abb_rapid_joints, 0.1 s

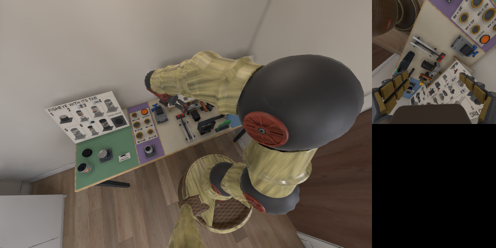R joints -22 -12 29 110 -26 50 -91, 490 78 332, 22 -28 -93, 77 64 0, 132. Torso joints 252. Base. Camera 50 169 925, 45 -16 -88, -33 -94 0
MoveAbsJ [-21.7,-12.3,28.6,109.5,-26.4,50.4,-91.5], vmax, fine, tool0;
g_MoveTo 131.9;
Set_torso [251.7];
Set_base [0.0,0.0,0.0];

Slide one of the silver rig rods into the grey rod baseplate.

MoveAbsJ [-21.6,-12.1,28.6,109.3,-26.4,50.2,-91.6], vmax, fine, tool0;
g_MoveTo 132.0;
Set_base [-35.4,7.2,0.0];
